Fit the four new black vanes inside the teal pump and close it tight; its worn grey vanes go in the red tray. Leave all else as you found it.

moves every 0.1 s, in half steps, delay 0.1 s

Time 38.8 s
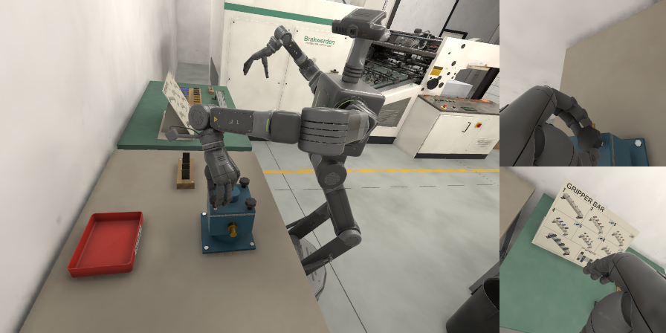C533 R521573580500600500400500501096t515488623i521606624m504606625r487607622l472604602e599565621 L498614374500600500440499580024t517473624i523434625m506436625r490457556l478458551e552551363

L502482499
hold
hold
hold
hold
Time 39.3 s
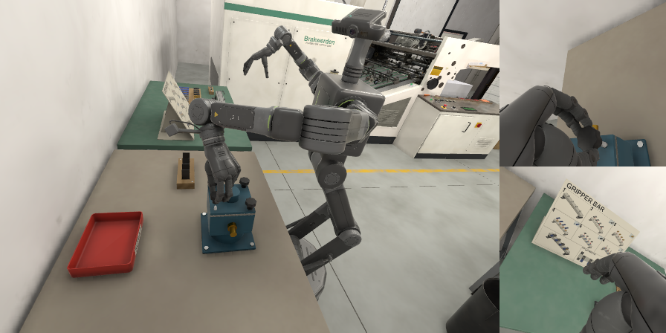C533 R521573580500600500400500501096t515488623i521606624m504606625r487607622l472604602e599565621 L498611374500600500440500580023t516473624i524434625m506436625r490457556l478458551e552550363

L505498496500512500500
L513496489500528500500
L527494479500552500500
L541494470500574500500
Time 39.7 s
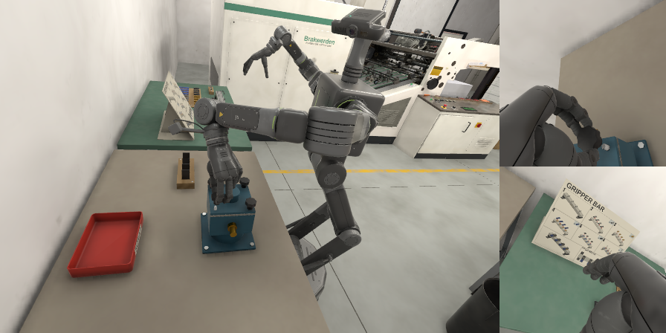C533 R521573580500600500400500501096t515488623i521606624m504606625r487607622l472604602e599565621 L500611373500600500453500588023t516473624i524434625m506436625r490457556l478458551e555550361

L550492465500590500500t500481494i498511497
L553492462500600500500
L553492462500602500500
L550494465500602500500
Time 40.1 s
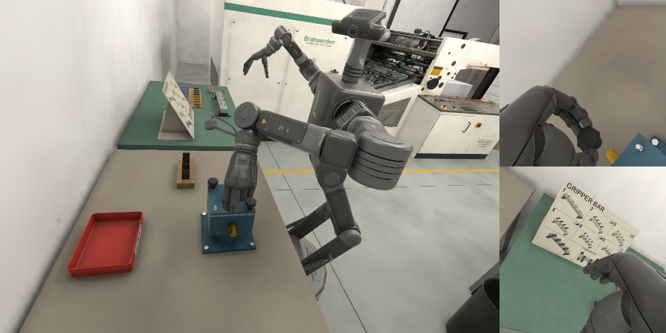C533 R521573580500600500400500501096t515488623i521606624m504606625r487607622l472604602e599565621 L510610365500600501520499598024t515473624i523434625m506436625r490457556l478458551e578556349

L548504466500600500500
L549514464498600501500e652576511
L547532464498594501500e643540522
L546552467500588500500e617498526
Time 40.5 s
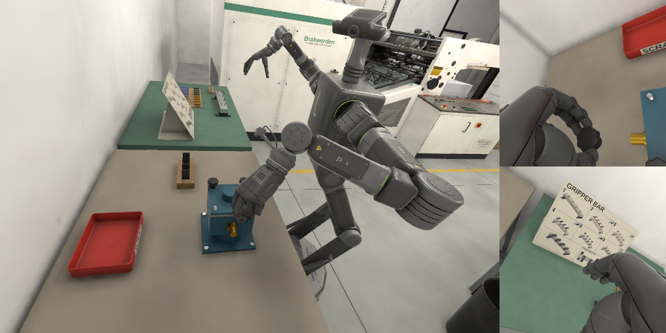C533 R522573579500600500400500501096t515488623i521606624m504606625r487607622l472604602e599565621 L521611358500600500581500558024t515473624i523434625m506436625r490457556l478458551e611575346

L541562470500582500500e585474524
L535566472500576500500e558476517
L531570473500570500500
L530574474500566500500
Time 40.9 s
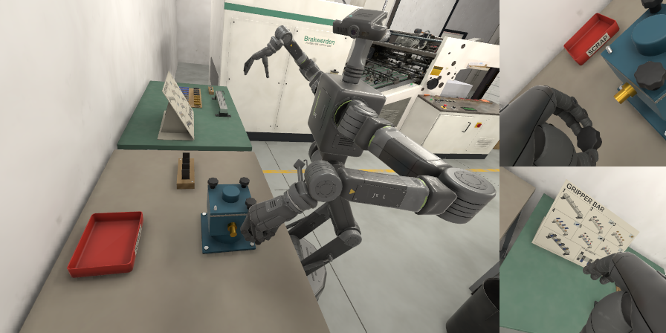C533 R522572580500600500400500501096t515488623i521606624m504606625r487607622l472604602e599565621 L530625351500600500600500502024t515473624i523434625m506436625r490457556l478458551e630573351

L530580474501566502500e498516501
L530586476500566500500e484528497
L524588482500554500500
L515586489500536500500
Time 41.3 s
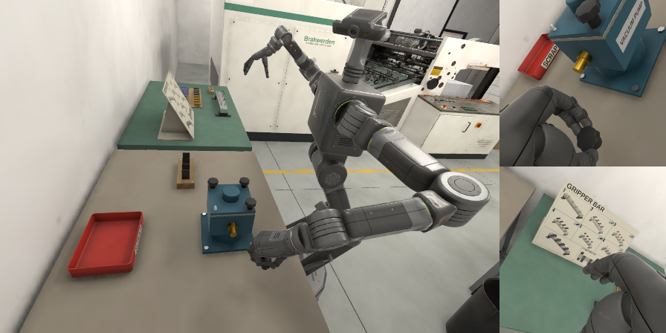C533 R522572579500600500400500501096t515488623i521606624m504606625r487607622l472604602e599565621 L537643346500600500590500457024t515473624i523434625m506436625r490457556l478458551e630576351

L507568496498518501500
L500544500
L498522501
L499510503t501484496i499509498m500506498
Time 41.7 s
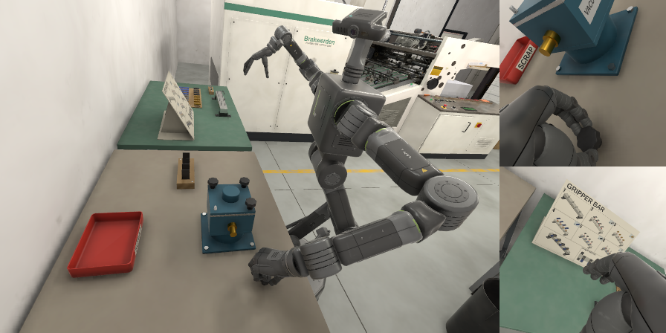C533 R522573579500600500400500501096t515488623i521606624m504606625r487607622l472604602e599565621 L538656345500600500584500446024t515473624i523434625m506436625r490457556l478458551e625578350

Lt500493498i500504499m500503499
L498500501t500501500i500499500m500499500
Lt500501500
Lt500501500i499498500m500498500
Lt500502500i500498500m500498500
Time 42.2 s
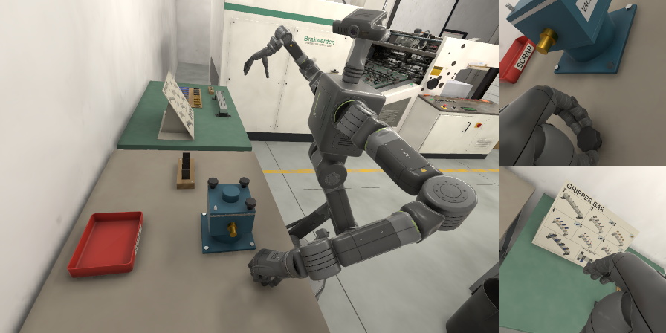C533 R522573579500600500400500501096t515488623i521606624m504606625r487607622l472604602e599565621 L538657345500600500584500446027t515475624i524433625m506434625r490457556l478458551e624578349

Lt500504500i500495500m500495500
L498500501t500506500i500493500m500492500r500501502l500500503
Li500495500r500502506l501502505
Lr500502504l501503506
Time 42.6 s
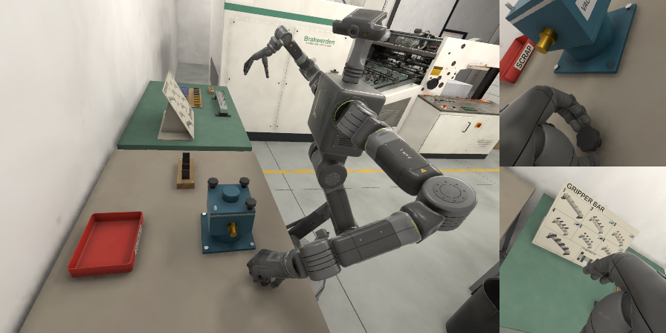C533 R522573579500600500400500501096t515488623i521606624m504606625r487607622l472604602e599565621 L538657345500600500584500446038t514480624i523426625m506427625r490457557l478458553e624578349

Lr500502506l500501503
Lr500501505l500500502
Ll500500502
Lr500500502
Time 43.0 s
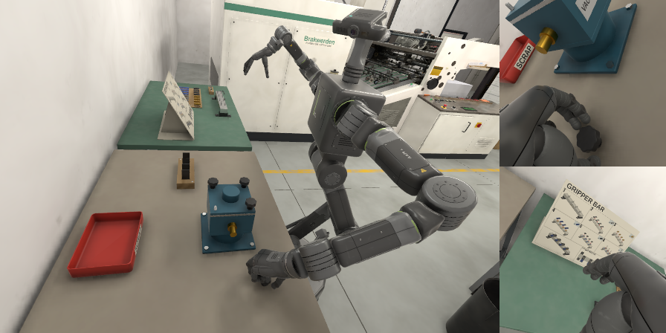C533 R522573579500600500400500501096t515488623i521606624m504606625r487607622l472604602e599565621 L538657345500600500584500446042t514482624i524425625m506425625r490460564l478460557e624578349

Lr500500501
Ll501500501
hold
Ll501501501
L496500501
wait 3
